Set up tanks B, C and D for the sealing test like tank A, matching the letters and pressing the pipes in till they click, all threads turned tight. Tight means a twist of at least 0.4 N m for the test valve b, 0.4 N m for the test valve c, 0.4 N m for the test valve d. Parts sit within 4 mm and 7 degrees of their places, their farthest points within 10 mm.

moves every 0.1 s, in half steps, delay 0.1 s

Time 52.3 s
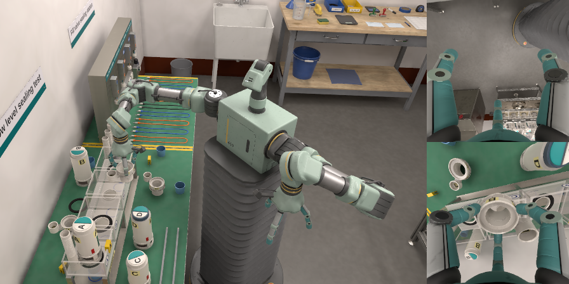C539 R415786554501600501432501427068t500458644i536522645m463522645e425732624 L561731439500600500458500591142t500582647i571459647m429459647e625703440

R429504362
R431510363499506502500
R431526368
R436544379499504502500
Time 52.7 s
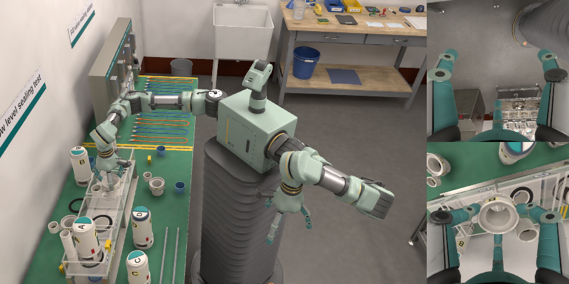C539 R403787530501600501429501429068t500458644i536522645m463522645e422733594 L562731439500600500458500591142t500582647i571459647m429459647e625703440

R452576414
R471600451
R485600481
R493584496
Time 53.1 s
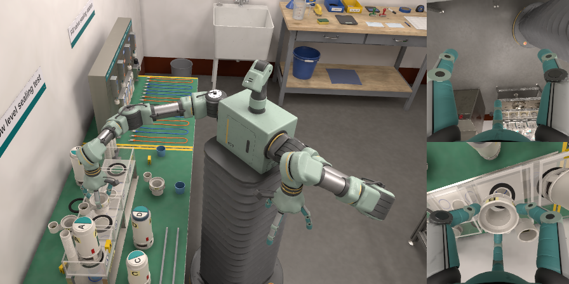C539 R396796516501600501429502430068t500458644i536522645m463522645e424738581 L562731439500600500458500591142t500582647i571459647m429459647e625703440

R496556503
R500534504
hold
hold
